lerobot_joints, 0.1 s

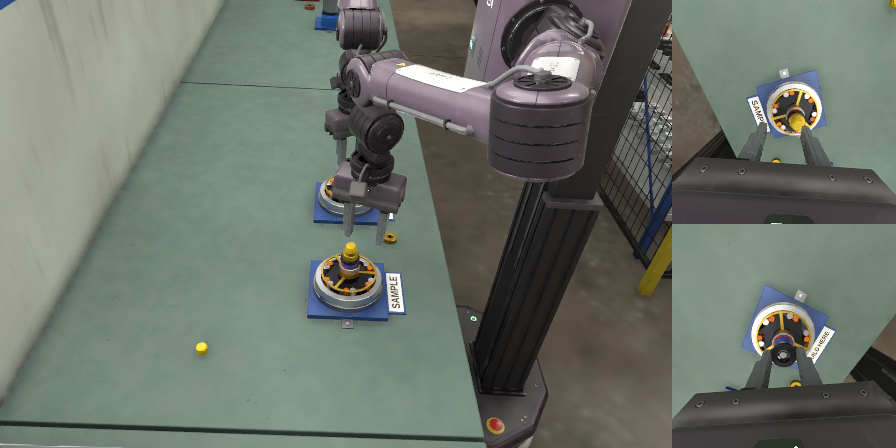R joints 100 17 -112 115 -69 1 64, 355 -25 124, 0 0 -100, -85 -53 0, 33. L joints 113 71 -122 135 -78 -2 43, 327 269 160, 0 0 -100, 95 -32 0, 46. Torso joints 770. Base. Camera 377 1003 762, 0 -78 -62, -100 -4 5
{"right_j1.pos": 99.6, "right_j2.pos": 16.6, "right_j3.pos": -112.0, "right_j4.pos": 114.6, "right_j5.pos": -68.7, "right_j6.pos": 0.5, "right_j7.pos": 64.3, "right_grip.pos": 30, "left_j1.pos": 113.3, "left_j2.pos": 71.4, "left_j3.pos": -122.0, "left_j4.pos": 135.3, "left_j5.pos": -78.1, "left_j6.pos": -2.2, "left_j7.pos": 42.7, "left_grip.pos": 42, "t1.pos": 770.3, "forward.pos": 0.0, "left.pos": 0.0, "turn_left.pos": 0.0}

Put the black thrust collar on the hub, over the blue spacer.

{"right_j1.pos": 98.0, "right_j2.pos": 16.1, "right_j3.pos": -113.2, "right_j4.pos": 113.9, "right_j5.pos": -67.7, "right_j6.pos": -1.9, "right_j7.pos": 64.5, "right_grip.pos": 0, "left_j1.pos": 113.3, "left_j2.pos": 71.4, "left_j3.pos": -122.0, "left_j4.pos": 135.3, "left_j5.pos": -78.1, "left_j6.pos": -2.2, "left_j7.pos": 42.7, "left_grip.pos": 42, "t1.pos": 770.3, "forward.pos": 0.1, "left.pos": 0.0, "turn_left.pos": 0.0}
